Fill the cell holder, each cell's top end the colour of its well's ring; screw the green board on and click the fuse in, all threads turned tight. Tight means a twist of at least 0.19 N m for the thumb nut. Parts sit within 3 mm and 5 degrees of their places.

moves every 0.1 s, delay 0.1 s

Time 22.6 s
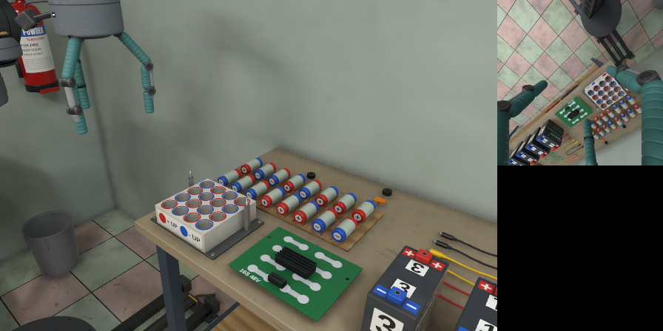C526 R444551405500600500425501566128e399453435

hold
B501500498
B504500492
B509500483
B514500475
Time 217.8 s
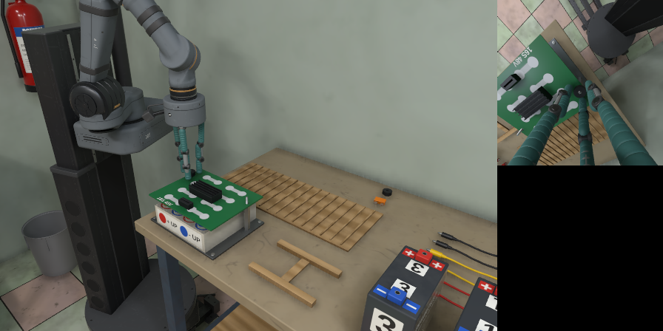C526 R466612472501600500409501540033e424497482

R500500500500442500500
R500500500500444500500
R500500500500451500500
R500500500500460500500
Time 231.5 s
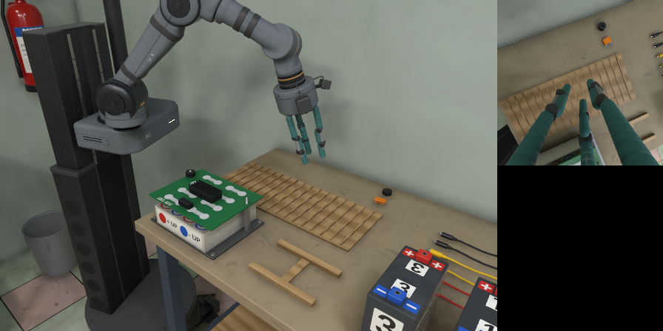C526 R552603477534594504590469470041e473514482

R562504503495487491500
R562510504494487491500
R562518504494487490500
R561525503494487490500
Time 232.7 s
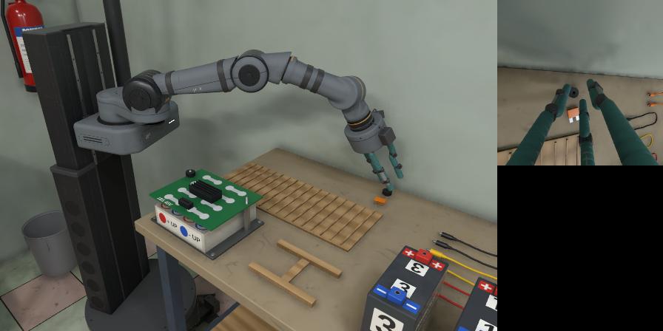C526 R602625481553585506584447510041e506551486

R500500499
hold
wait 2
R500502500
R501505500
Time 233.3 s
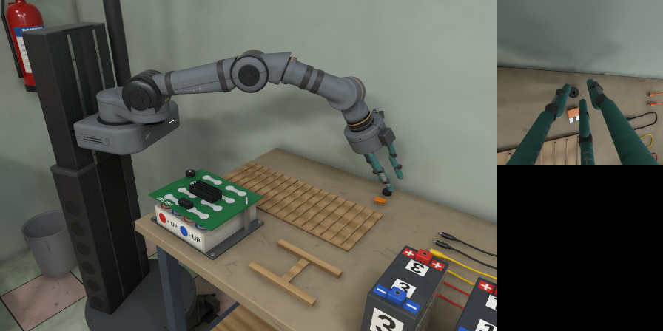C526 R602625480553585506584447510041e506551486

R502511500
R502514500
R502512500
R502507500
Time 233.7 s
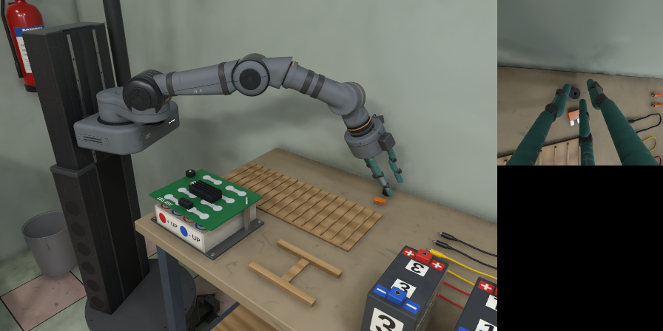C526 R603629480553585506584447510041e508554486

hold
R500501500
hold
hold
R500501500500500500479
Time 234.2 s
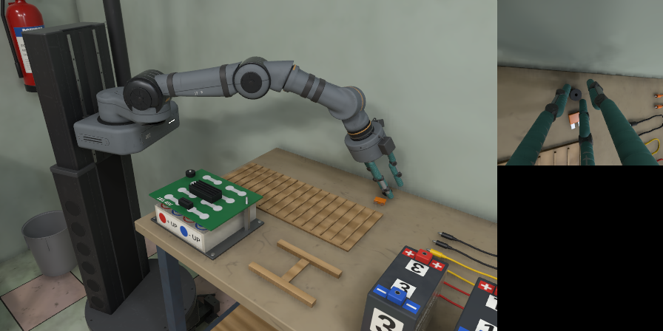C526 R603631480553585506584447510041e508555486

hold
R500501500
hold
hold
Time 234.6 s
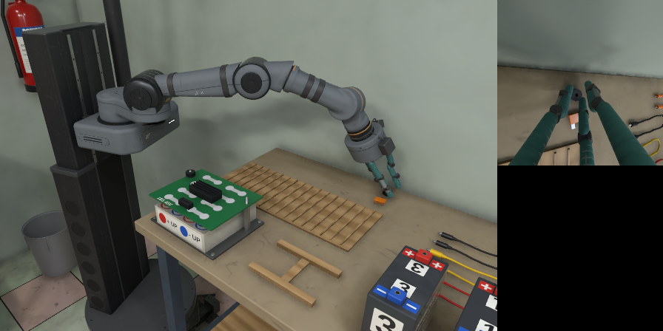C526 R603631480553585506584447510030e508555486

R500500501
R500497501
R500492500
R496480498500498501500
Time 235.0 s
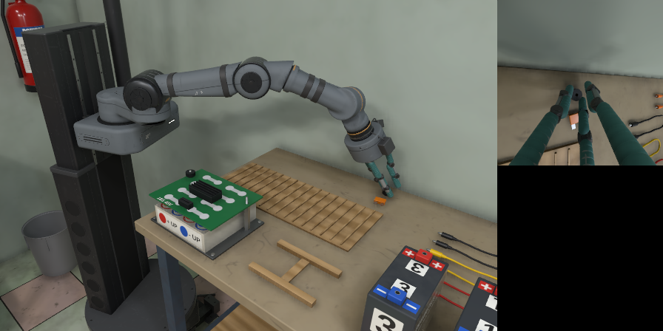C526 R603630481553585506584447510029e508554487

R490468496499495501500
R478457491498490503500
R467452487498486504500
R458456484498482505500
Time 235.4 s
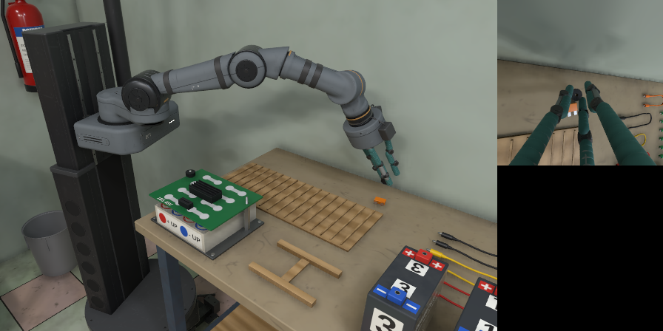C526 R597615478550586509584449520028e501541482

R453466482498478506500
R450480482498477506500
R450492482499477505500
R450498482500477505500
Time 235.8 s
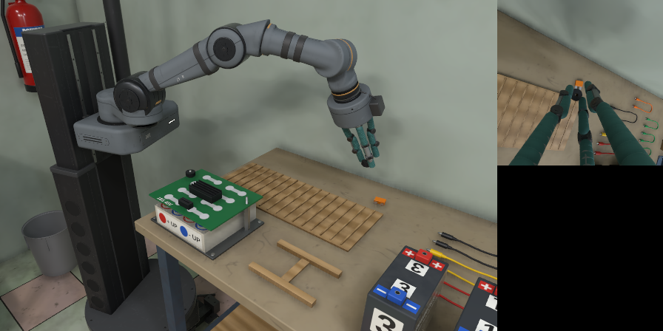C526 R577603470540590519576456547028e490531473

R450500480500477504500
R450501480500477503500
R449501481501476503500
R448501481502476503500
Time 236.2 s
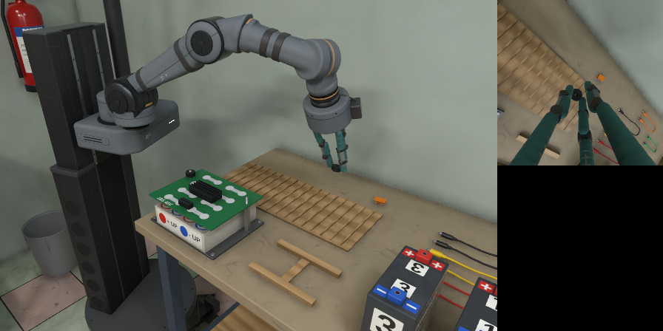C526 R555602461528591530558459571028e481528463

R449501480503477502500
R449501480503477501500
R448501479503477501500
R448501480504477501500
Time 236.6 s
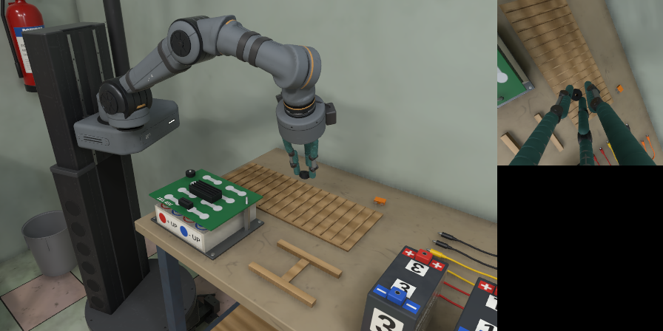C526 R533602453514590540531457585028e474528455

R449501480505477500500
R451501480506478500500
R455501482506480500500
R465505486505484500500
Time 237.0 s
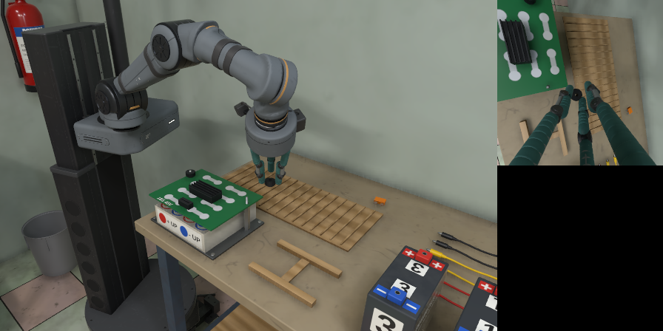C526 R512602444501587549503451587028e468530446

R476509490503489500500
R487509495502494500500
R494507498
hold
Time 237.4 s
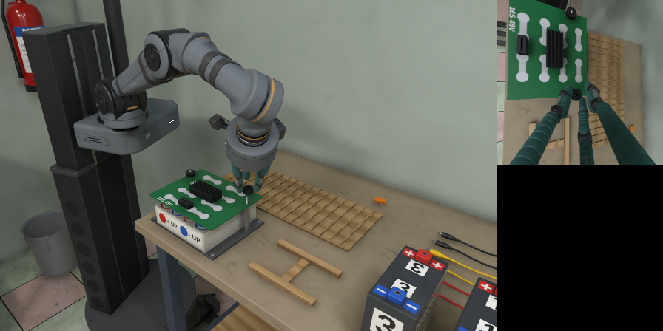C526 R503605440494585552490447584028e467533443

R500501500
hold
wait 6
R500501500
R500502500
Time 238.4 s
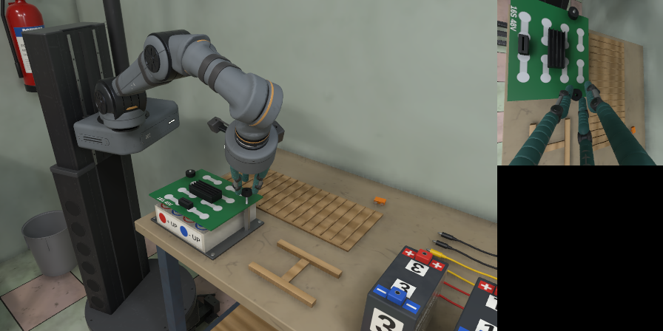C526 R503606440494585552490447585028e467533443

R500503500
R500504500
R500504500
R500506500
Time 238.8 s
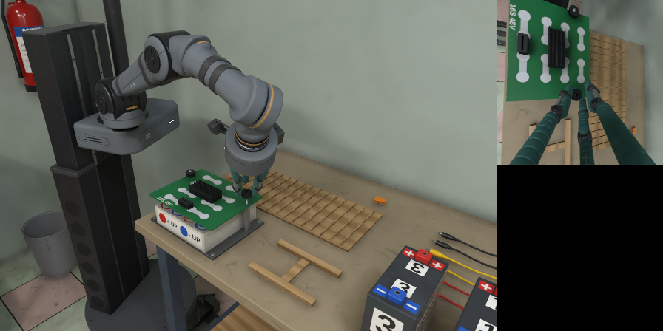C526 R503607440494585552490447585028e467533443

R500507500501499500500
R500507500
R500505500
R500503500
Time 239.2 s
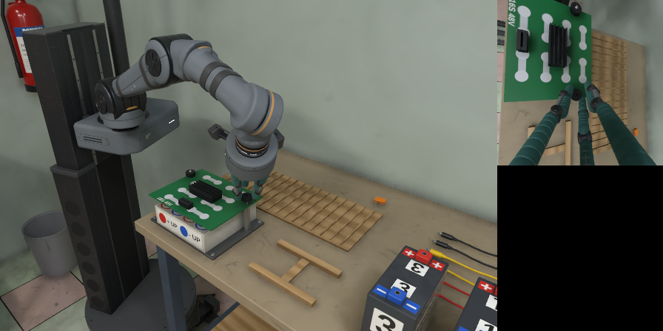C526 R503610440494585553490447584028e468535442

hold
hold
R500501501500499499510
R500501501499497499500
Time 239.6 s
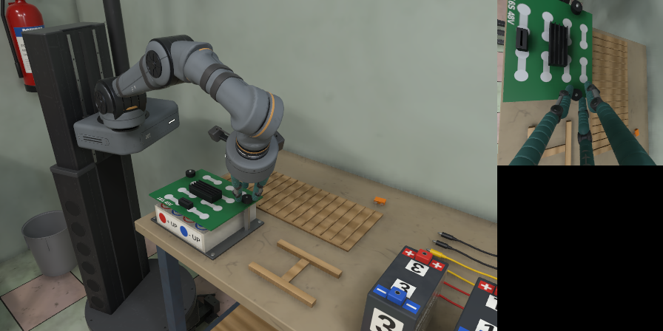C526 R503610440494585553490447584028e468535442

R500501501497498499500e496499502
R500501501494499499500
R499502499485500498500
R500502498476500497500
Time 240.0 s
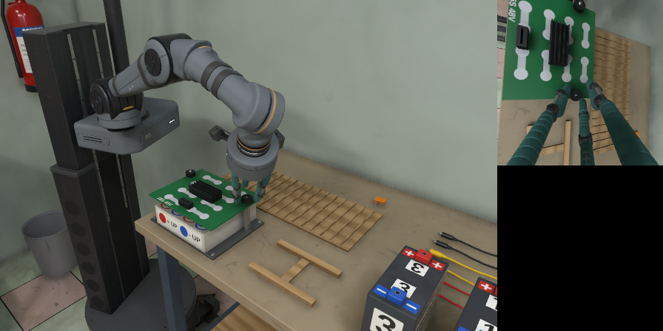C526 R503611440493588546487453587039e464530446

R500501498471500496500
R500501497471500496500
R501500496479496496500
R502500497487489497500
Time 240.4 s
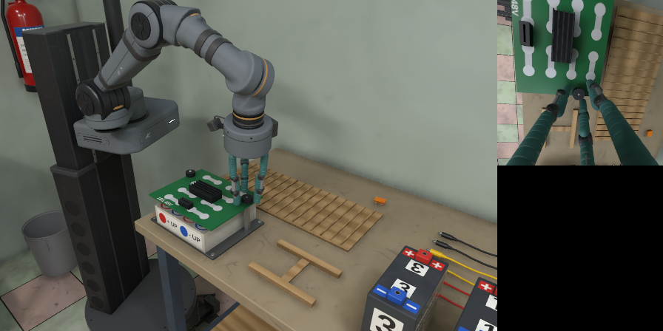C526 R503612440499600508485492598039e456517462

R501501498494474498500
R501500500498460499500
R500500500500451500500
R500500500500447501500
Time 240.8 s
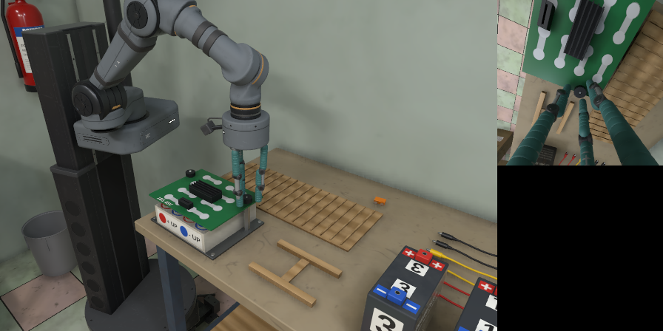C526 R503612439501600499443501582039e454515464

R500500500500446501500
R500500500500446500500
R500500500500449500500
R500500500500454500500
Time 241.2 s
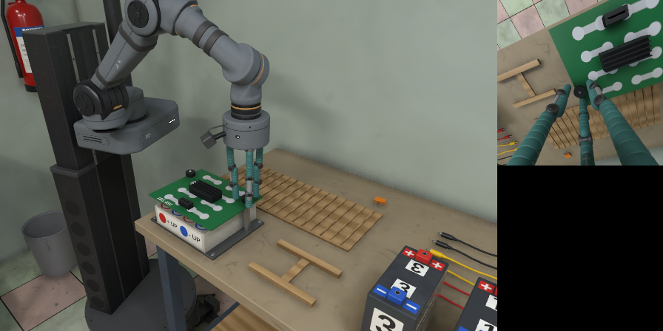C526 R503612439501600499401501515039e455514464

R500500500500469500500
R500500500500484500500
R500500500500494500500
hold
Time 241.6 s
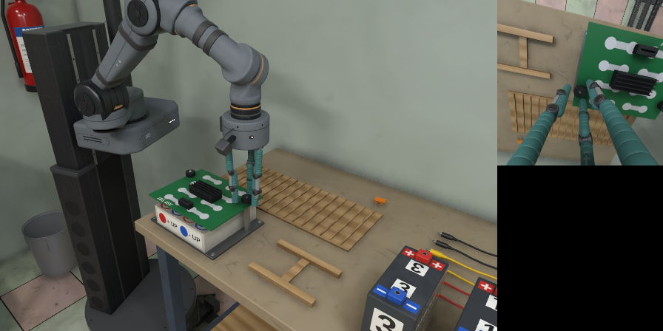C526 R503612439501600500403501475039e455514464

R500500500500500500500
hold
R500500500500500500475
R500500500500502500500
R500500500500505500500
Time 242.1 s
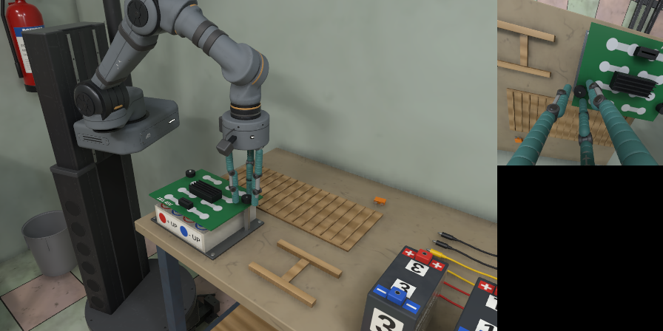C526 R503612439501600500403501475031e455514464

R500500500500509500500
R500500500500514500500
R500500500500524500500
R500500500500535500500e500503499
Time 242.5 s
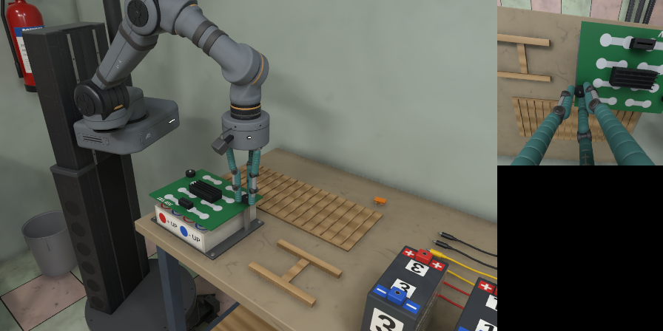C526 R503612439501600499400501498023e455514464

R500500500500545500500
R500500500500552500500
R500500500501555500500
R500500500500555500500
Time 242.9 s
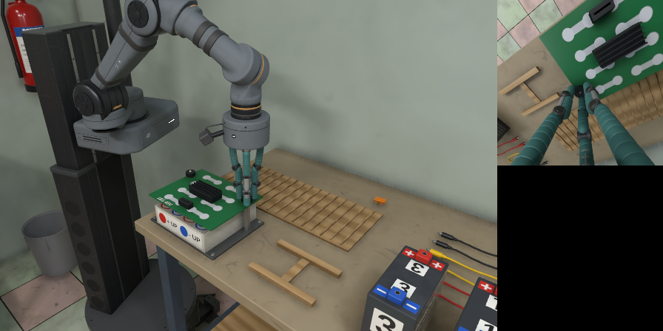C526 R503612439501600499425501566022e455514464

R500500500500555500500
R500500500501556500500e499501499
R500500500500556500500
R500500500500555500500
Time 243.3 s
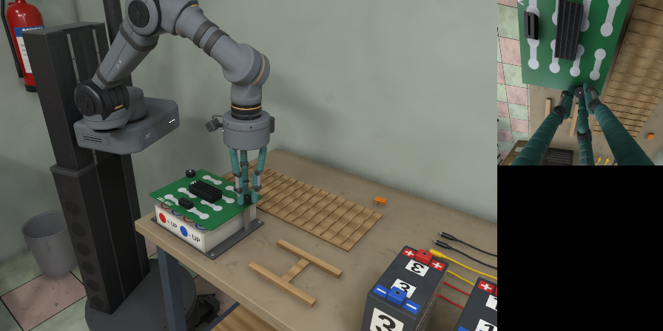C526 R503612439500600499499501600022e455515464

R500500500500555500500
R500500500500555500500e498501500
R500500500500556499500
R500500500500556499500
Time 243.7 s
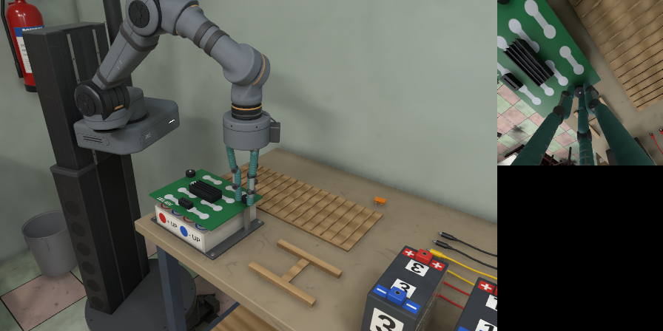C526 R503612439500600499574500568022e455515464

R500500500500556500500
R500500500500555500500
R500500500500555500500e498501500
R500500500500556500500
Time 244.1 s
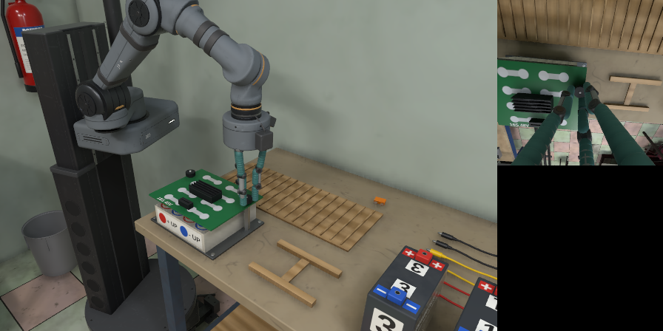C526 R503612439500600500600500490022e455515464

R500500500500555500500
R500500500500555500500
R500500500500556500500
R500500500500556500500e499501500
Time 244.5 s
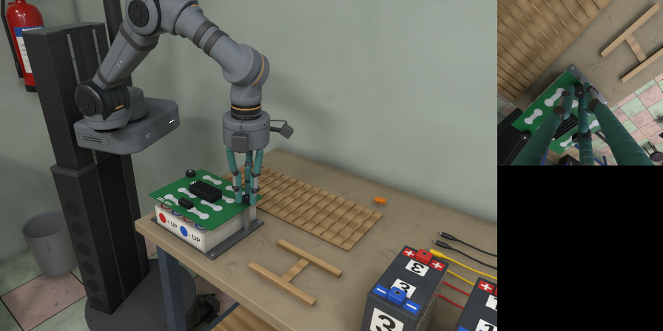C526 R503612439500600500559500420022e455514464

R500500500500555500500
R500500500500554500500
R500500500500548500500
R500500500500539500500
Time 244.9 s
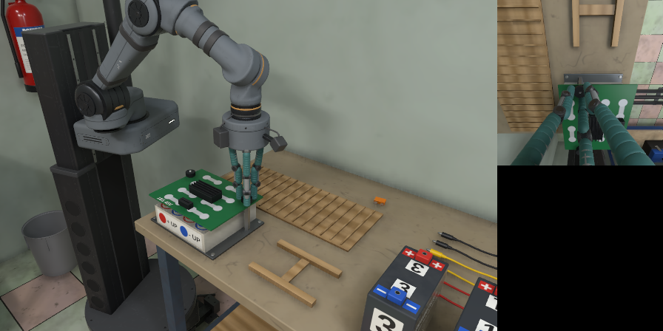C526 R503612439501600500485500401022e455514464

R500500500500527500500
R500500500500516500500
R500500500500507500500
R500500500500502500500
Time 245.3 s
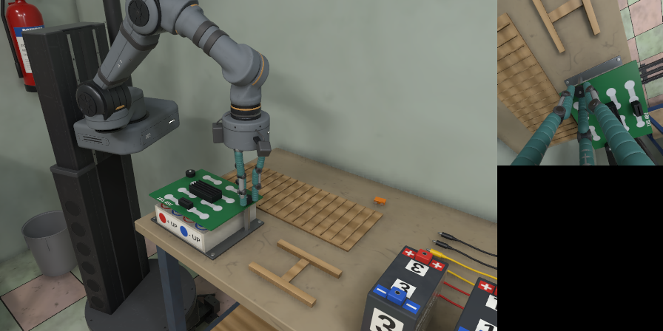C526 R503612439501600500458500409022e455514464

hold
hold
R500500500500498500510
R500500500500496500500
R500500500500492500500
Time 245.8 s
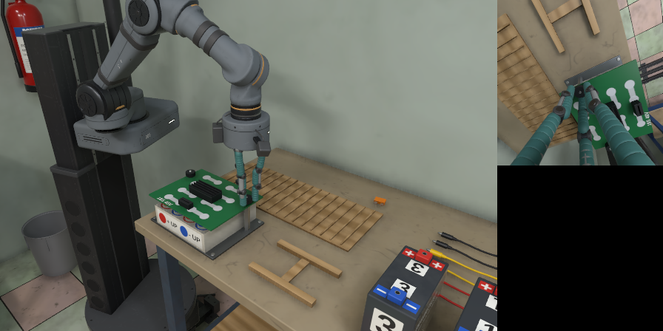C526 R503612439501600500461500408028e455514464

R500500500500486500500
R500500500500475500500
R500500500500465500500e499503499
R501500500500454500500
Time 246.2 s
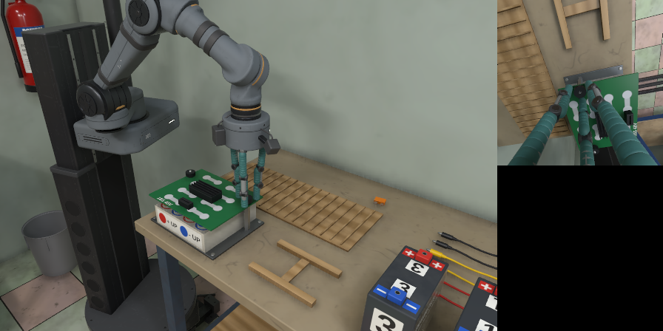C526 R503612439500600500495500400033e455514464

R500500500500447500500
R500500500500443500500
R500500500500442500500
R500500500500442500500
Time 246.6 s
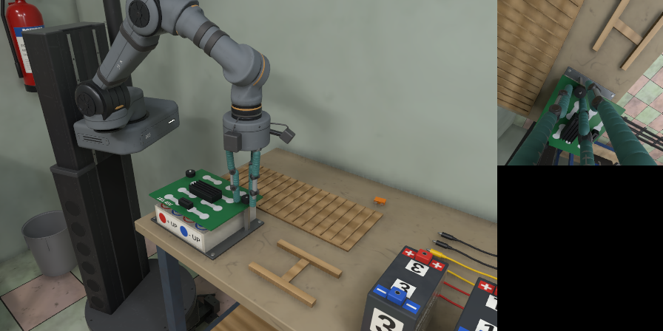C526 R503612439500600500571500430033e455514464

R500500500500443500500
R500500500500443500500e497502500
R500500500500443500500
R499500500500442500500
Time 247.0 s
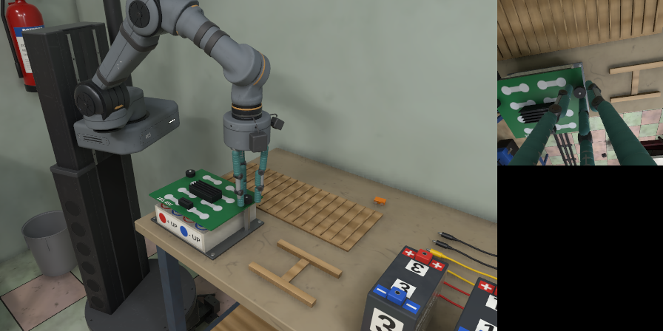C526 R503612439500600499600500508033e455515464

R500500500500443500500
R500500500500443500500
R500500500500443500500
R500500500500442500500
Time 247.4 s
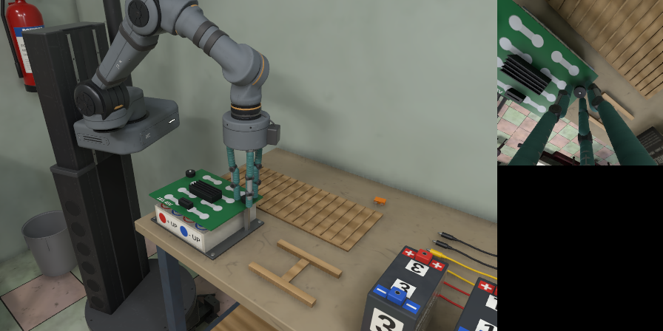C526 R503612439501600499558500581033e455514464

R500500500500442500500e500502499
R500500500500443501500
R500500500500443501500
R501500500500443500500
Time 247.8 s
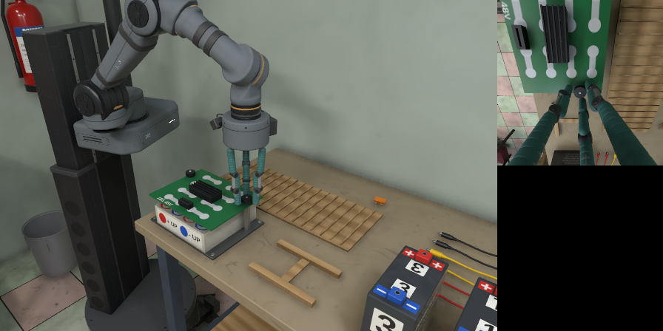C526 R503612439500600499476501597033e455515464

R500500500500442500500
R499500500500442500500
R500500500500443500500e499503499
R501500500500443500500
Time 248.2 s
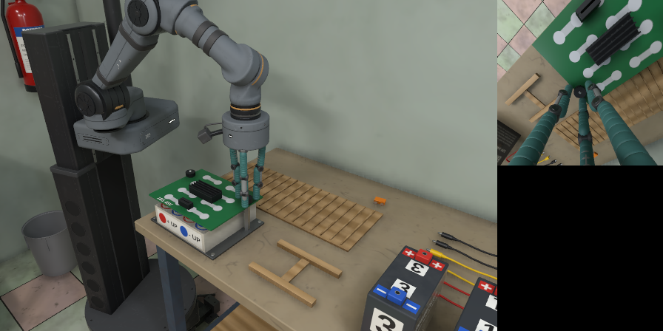C526 R503612439501600500410501544033e455515464

R500500500500444500500
R500500500500451500500
R500500500500460500500
R500500500500473500500
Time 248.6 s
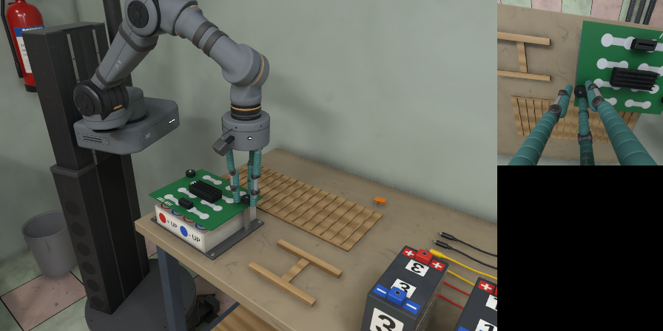C526 R504612439501600500404501472033e455515464

R500500500500484500500
R500500500499493500500
hold
R500500500500500500500
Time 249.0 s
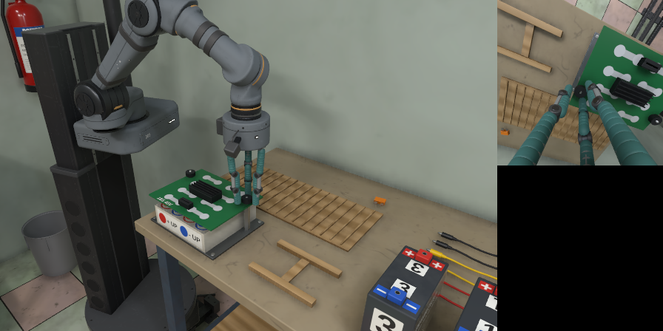C526 R504612439501600499409500458033e455514464

hold
hold
R500500500500502500481
R500500500500505500500
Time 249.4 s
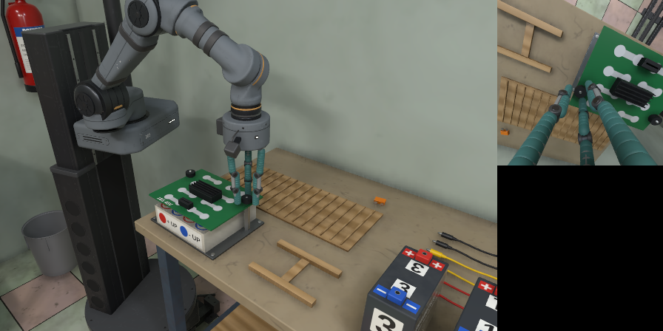C526 R504612439501600500409500459031e455515464

R500500500500509500500
R500500500500514500500
R500500500500524500500
R500500500500535500500
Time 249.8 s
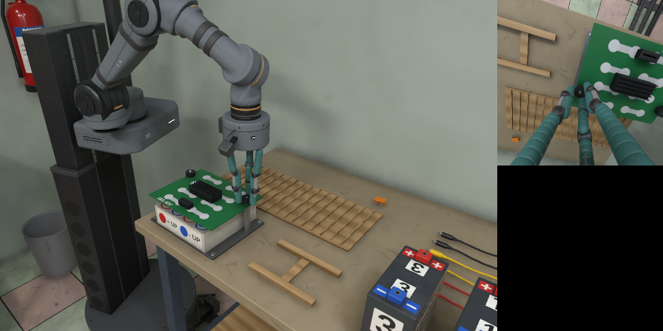C526 R503612439501600499402501481024e455514464

R500500500500546500500e498502500
R500500500500553500500
R500500500500557500500
R500500500500558500500
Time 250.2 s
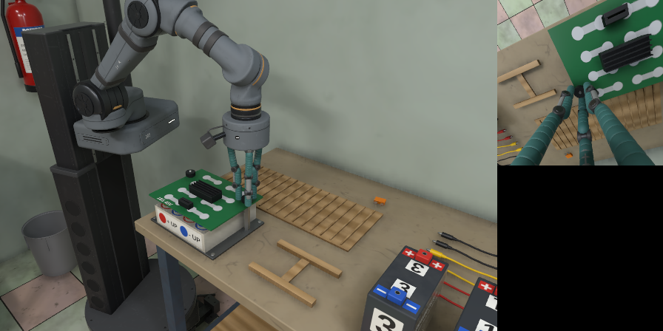C526 R503612439500600499416501555023e455515464

R500500500500557500500
R500500500500557500500
R500500500500558500500e498502500
R500500500500558500500
